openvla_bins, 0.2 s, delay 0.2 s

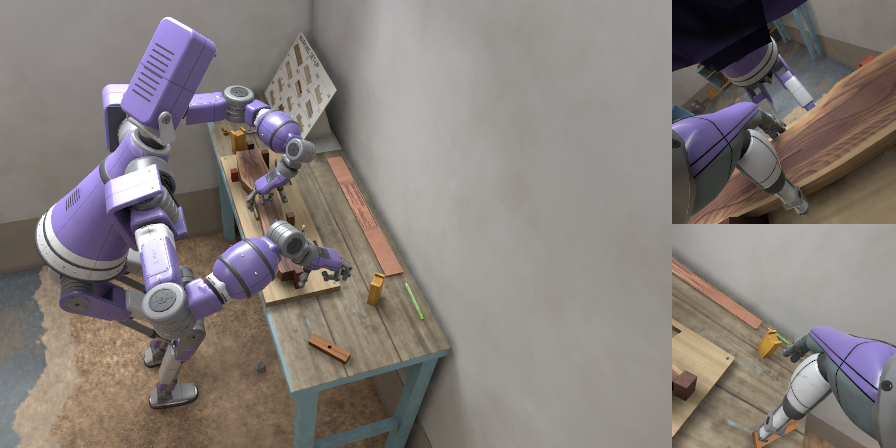R -33 140 1449, -7 69 72, 94 -19 28, 96, tips 15 -10 124, 24 104 125, 6 103 125, -10 40 66. L -214 -67 1795, -4 70 71, 94 -21 26, 93, tips 15 7 124, 24 -101 125, 7 -101 126, -10 -41 64. Base. Camera 2107, 7 -69 -72

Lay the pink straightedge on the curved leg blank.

134 115 154 128 128 128 255 128 128 128 128 128 128 128 128 128 128 128 128 129 103 109 129 122 122 247 128 128 128 128 128 128 128 128 128 128 128 128 128 128 128
